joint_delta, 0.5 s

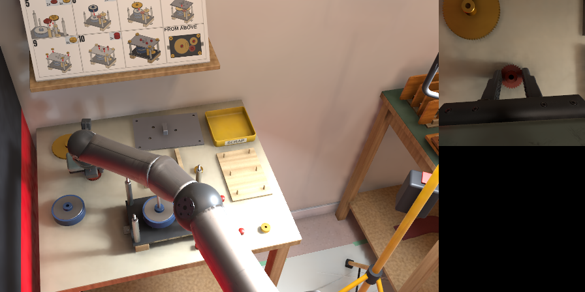R joints -12 74 44 43 -63 57 50, 770 323 23, 41 0 -91, 0 -100 0, 34. Torso joints 533. Base. Camera -130 247 1100, 63 -21 -74, -25 -97 6

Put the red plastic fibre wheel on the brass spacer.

R500496500502502502500466
